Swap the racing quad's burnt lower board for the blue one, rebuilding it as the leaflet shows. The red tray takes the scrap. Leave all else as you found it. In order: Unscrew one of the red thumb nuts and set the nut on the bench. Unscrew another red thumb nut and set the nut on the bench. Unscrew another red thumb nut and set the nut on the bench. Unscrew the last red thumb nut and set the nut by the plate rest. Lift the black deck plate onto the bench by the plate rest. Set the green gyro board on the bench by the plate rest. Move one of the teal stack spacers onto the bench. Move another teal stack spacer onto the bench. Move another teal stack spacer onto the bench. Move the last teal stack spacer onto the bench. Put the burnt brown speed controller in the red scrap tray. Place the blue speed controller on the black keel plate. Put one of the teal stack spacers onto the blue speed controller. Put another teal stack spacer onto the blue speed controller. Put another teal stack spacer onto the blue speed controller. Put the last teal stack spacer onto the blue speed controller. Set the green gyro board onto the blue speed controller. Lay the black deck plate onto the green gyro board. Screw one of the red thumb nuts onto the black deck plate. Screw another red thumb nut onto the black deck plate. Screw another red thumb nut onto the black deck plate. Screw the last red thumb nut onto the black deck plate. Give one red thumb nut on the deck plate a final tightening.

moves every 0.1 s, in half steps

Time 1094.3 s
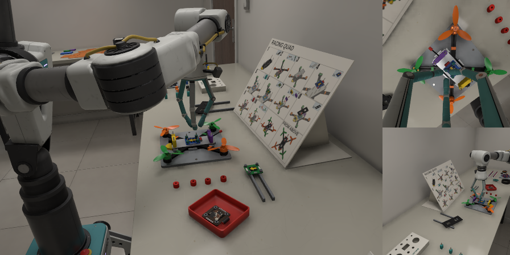C525 R499592446497600498408497460016t500486699i513507699m487507699e475531363

hold
hold
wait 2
R508482490498492500500t500496500i503502500m497502500
R520468474498482498500t500490500i508505500m492505500
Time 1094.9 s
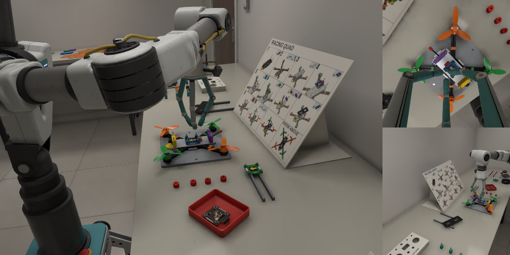C525 R499592445497600498409496459018t500485699i513508699m486508699e475530363

R542470448500460498500t500486500i512507500m488507500
R557484425500442498500t500485500i514508500m486508500
R571500409500428498500m491505500
R574506404500422498500
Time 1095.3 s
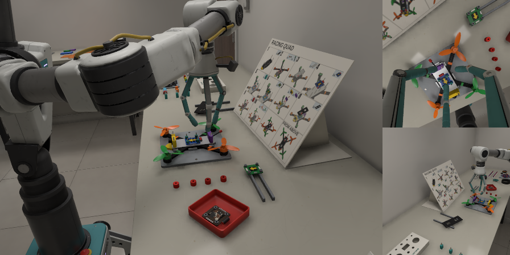C525 R508588434499600498424498435053t500467699i528517699m472516699e472530356

R574508404500420498500
R574508404500420498500
R576510404500420498500
R574510404500420498500
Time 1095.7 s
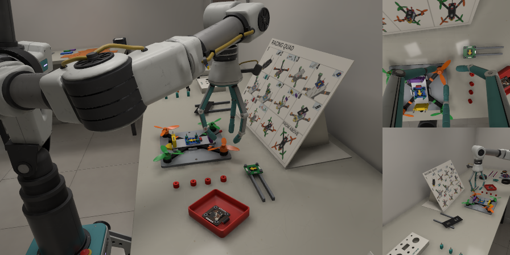C525 R522590417500600499462499408056t500466699i530518699m471517699e468532349

R571520409500420500500
R563530418500426500500
R545544442500440498500
R525548469500460498500e497518493
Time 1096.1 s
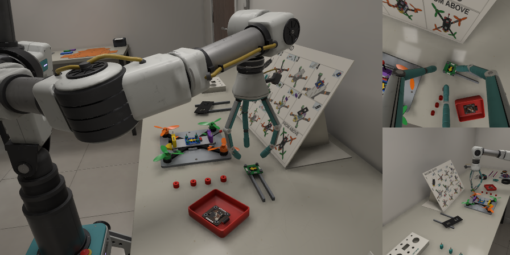C525 R533595403500600500504500400056t500466699i530518699m471517699e466535346

R508536490500478498500
hold
hold
hold
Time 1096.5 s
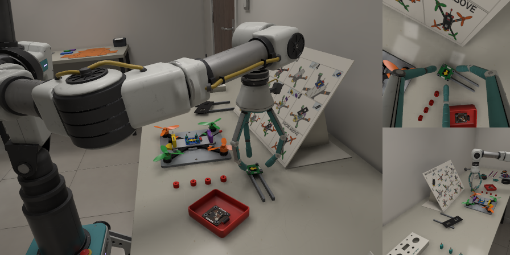C525 R535600401500600500514500401056t500466699i530518699m471517699e465536345

hold
hold
R498496502
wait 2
R496508501
R496518501500502502500
R496526501
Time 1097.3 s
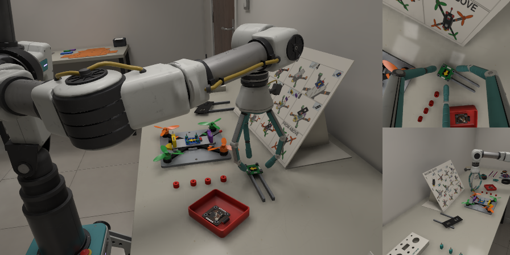C525 R534601401500600500514500401056t500466699i530518699m471517699e465537345

R498524502
R498516502
hold
hold
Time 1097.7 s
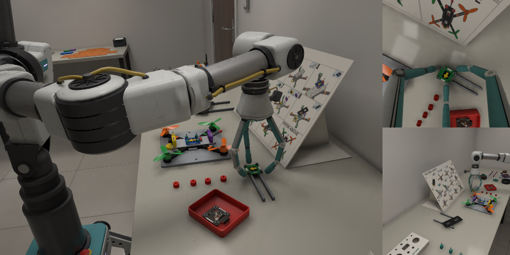C525 R534605401500600500513500401056t500466699i530518699m471517699e465538345

hold
Rt500502500i498499500m502499500
Rt500504500i496498500m504498500
Rt500504500
Rt500504500i497498500m504498500
Rt500504500i497498500m504498500
